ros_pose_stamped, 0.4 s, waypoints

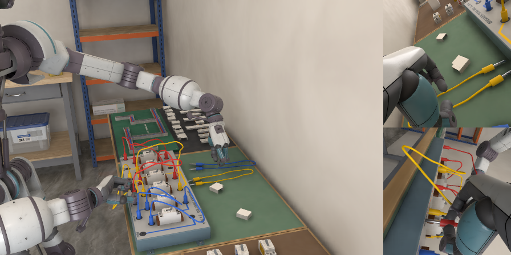R 495 -12 90, 80 51 -33, -47 86 20, 0, tips 24 43 132, 27 70 135, 9 56 79. L 720 317 54, 1 -3 -100, -56 83 -3, 8, tips 24 -38 133, 26 -79 135, 8 -54 93. Base. Camera 1005 -1167 843, -24 89 -38, 97 24 -4
right_pose: {position: {x: 0.4951, y: -0.0117, z: 0.0898}, orientation: {x: -0.144, y: 0.802, z: 0.222, w: 0.535}}
right_gripper: {position: 0.0000}
right_thumb: {thumb_x: 0.0235, thumb_y: 0.0431, thumb_z: 0.1318}
right_index: {index_x: 0.0273, index_y: 0.0697, index_z: 0.1348}
right_middle: {middle_x: 0.0088, middle_y: 0.0563, middle_z: 0.0789}
left_pose: {position: {x: 0.7197, y: 0.3174, z: 0.0540}, orientation: {x: -0.295, y: 0.955, z: -0.017, w: 0.002}}
left_gripper: {position: 0.0083}
left_thumb: {thumb_x: 0.0241, thumb_y: -0.0378, thumb_z: 0.1334}
left_index: {index_x: 0.0263, index_y: -0.0788, index_z: 0.1354}
left_middle: {middle_x: 0.0085, middle_y: -0.0543, middle_z: 0.0929}
base: {forward: 0.0000, left: 0.0000, turn_left: 0.000}

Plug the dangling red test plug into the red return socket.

right_pose: {position: {x: 0.4950, y: -0.0117, z: 0.0840}, orientation: {x: -0.143, y: 0.802, z: 0.222, w: 0.535}}
right_gripper: {position: 0.0004}
right_thumb: {thumb_x: 0.0272, thumb_y: 0.0635, thumb_z: 0.1217}
right_index: {index_x: 0.0313, index_y: 0.0497, index_z: 0.1225}
right_middle: {middle_x: 0.0088, middle_y: 0.0564, middle_z: 0.0790}
left_pose: {position: {x: 0.7197, y: 0.3173, z: 0.0540}, orientation: {x: -0.295, y: 0.955, z: -0.017, w: 0.002}}
left_thumb: {thumb_x: 0.0242, thumb_y: -0.0379, thumb_z: 0.1334}
left_index: {index_x: 0.0261, index_y: -0.0784, index_z: 0.1357}
left_middle: {middle_x: 0.0088, middle_y: -0.0542, middle_z: 0.0927}
base: {forward: 0.0002, left: 0.0000, turn_left: 0.000}
